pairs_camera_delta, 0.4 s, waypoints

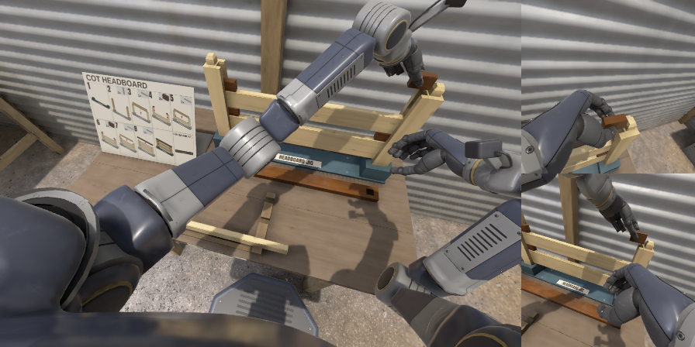R 305 -29 468, -42 27 87, 25 -89 39, 31, tips 15 24 124, 22 70 125, 4 70 126, -13 71 122, -28 72 109. L 381 -230 504, 69 54 49, -25 81 -53, 12, tips 15 -34 124, 24 -61 125, 6 -61 125, -10 -43 56, -22 -41 51. Base. Camera 1379, 0 -55 -84

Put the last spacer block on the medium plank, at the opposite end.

R: position x=+0 y=+0 z=+0 grip=-1 thumb thumb_x=+0 thumb_y=+0 thumb_z=+0 index index_x=+0 index_y=+0 index_z=+0 middle middle_x=+0 middle_y=+0 middle_z=+0 little little_x=+0 little_y=+0 little_z=+0 | L: position x=+0 y=+16 z=+23 rotation rx=+2.1 ry=+0.3 rz=-0.2 grip=-12 thumb thumb_x=+2 thumb_y=-24 thumb_z=-10 index index_x=-2 index_y=+13 index_z=-5 middle middle_x=-1 middle_y=+13 middle_z=-6 ring ring_x=+0 ring_y=+0 ring_z=+0 little little_x=+1 little_y=+1 little_z=+1 | base forward=+0 left=+0 turn_left=+0.0
